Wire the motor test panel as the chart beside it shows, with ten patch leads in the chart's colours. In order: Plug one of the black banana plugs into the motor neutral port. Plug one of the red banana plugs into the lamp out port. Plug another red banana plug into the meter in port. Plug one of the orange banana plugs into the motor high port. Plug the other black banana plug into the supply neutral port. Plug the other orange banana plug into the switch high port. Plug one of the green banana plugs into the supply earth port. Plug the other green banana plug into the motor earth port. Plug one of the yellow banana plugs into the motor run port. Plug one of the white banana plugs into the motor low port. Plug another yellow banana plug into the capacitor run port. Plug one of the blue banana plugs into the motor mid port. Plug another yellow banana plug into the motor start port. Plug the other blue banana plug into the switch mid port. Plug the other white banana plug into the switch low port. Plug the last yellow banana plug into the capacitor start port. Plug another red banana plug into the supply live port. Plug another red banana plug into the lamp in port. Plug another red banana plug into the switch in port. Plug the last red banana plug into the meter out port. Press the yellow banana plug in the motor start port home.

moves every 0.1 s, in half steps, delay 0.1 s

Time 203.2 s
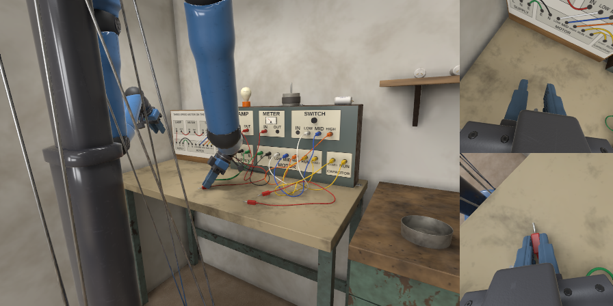C513 R469597501443581485474500597012e494532432 L413544558522574564594500467027e403539451

R503432505500508500500
R508430515500524500500
R513438525499540502500
R516452528499548502500
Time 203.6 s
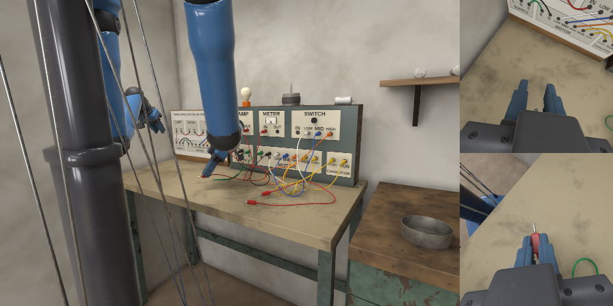C513 R470584503443581491484500599012e494533429 L413544558522574564594500467027e403539451

R515464532500550500500
R515470532500548500500
R516470530500548500500
R516470530500550500500
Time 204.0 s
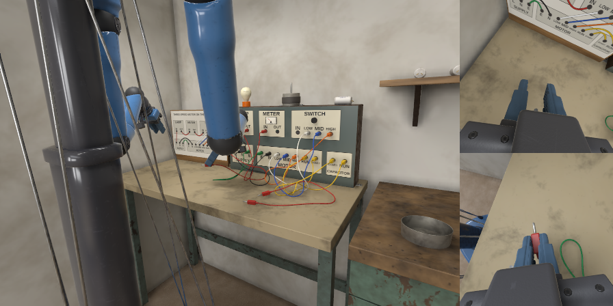C513 R474575509443581512521500598012e494535424 L413544558522574564594500467027e403539451

R516470530500550500500
R515470532500548500500
R515472532500548500500
R516470530502548501500
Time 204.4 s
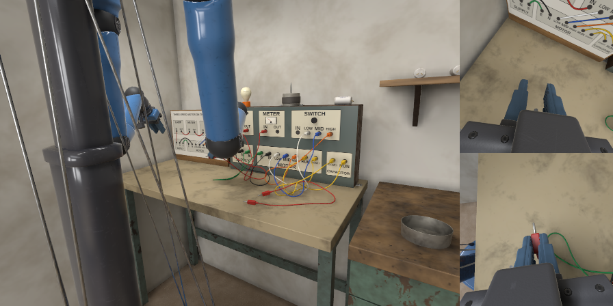C513 R477568516452581533556500583012e494536420 L413544558522574564594500467027e403539451

R516470530502548501500
R516470530500550500500
R516470530500550500500
R515470532500548500500
